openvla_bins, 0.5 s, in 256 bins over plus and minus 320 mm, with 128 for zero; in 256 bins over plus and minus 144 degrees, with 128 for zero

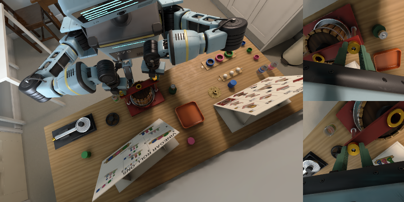R -163 -45 744, 9 35 93, 100 -3 -8, 27. L 17 -129 760, 8 35 93, 98 13 -14, 27. Base. Camera 851, -9 -35 -93

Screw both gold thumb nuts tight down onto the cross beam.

128 128 128 133 148 181 0 128 128 128 133 148 181 0 128 128 128
